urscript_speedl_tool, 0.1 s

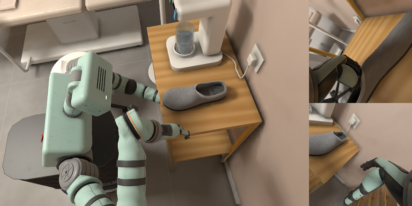R -10 677 217, 0 100 0, 99 0 15, 81, tips 13 -10 103, 18 89 104, 3 90 105. L 29 1220 573, -10 98 -20, -1 -20 -98, 1, tips 13 -30 103, 18 -44 104, 4 -43 104. Camera 1627, -8 89 45, 100 9 0

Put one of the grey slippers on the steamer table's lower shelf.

speedl(in_tool([0.000, 0.000, 0.000, 0.00, 0.00, 0.00]), a=5) # right
rq_move(0) # right
set_thumb([0.000, 0.000, 0.000]) # right
set_index([0.000, 0.000, 0.000]) # right
set_middle([0.000, 0.000, 0.000]) # right
speedl(in_tool([0.065, 0.027, 0.010, 0.23, 0.08, -0.27]), a=5) # left
rq_move(255) # left
set_thumb([0.000, 0.000, 0.000]) # left
set_index([0.000, 0.000, 0.000]) # left
set_middle([0.000, 0.000, 0.000]) # left
